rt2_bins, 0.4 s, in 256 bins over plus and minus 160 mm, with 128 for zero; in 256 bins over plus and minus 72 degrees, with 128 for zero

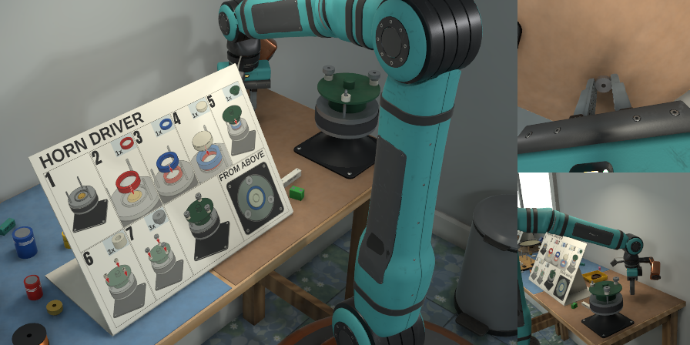R 570 -68 41, -1 0 -100, 51 86 0, 24. Base. Camera -501 712 818, 65 -50 -58, -61 -79 0

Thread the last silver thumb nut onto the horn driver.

0 86 114 209 128 128 193 225 128 128 128
